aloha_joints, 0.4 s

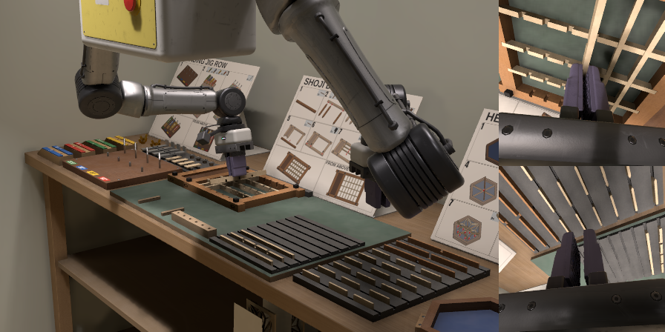R joints 8 43 -43 128 37 -99 -20, 305 -220 155, 0 1 -100, -96 27 0, 9. L joints 3 38 -17 93 52 -83 13, 397 348 61, -3 -26 -97, -1 97 -26, 4. Torso joints 624. Base. Camera -652 -1125 581, 57 78 -27, 80 -59 -1
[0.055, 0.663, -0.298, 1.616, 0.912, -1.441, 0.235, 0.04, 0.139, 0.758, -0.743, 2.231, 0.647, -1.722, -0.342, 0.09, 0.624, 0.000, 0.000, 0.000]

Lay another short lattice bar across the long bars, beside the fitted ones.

[0.064, 0.653, -0.307, 1.582, 0.911, -1.435, 0.221, 0.00, 0.139, 0.758, -0.743, 2.231, 0.647, -1.723, -0.341, 0.10, 0.624, 0.000, 0.000, 0.000]
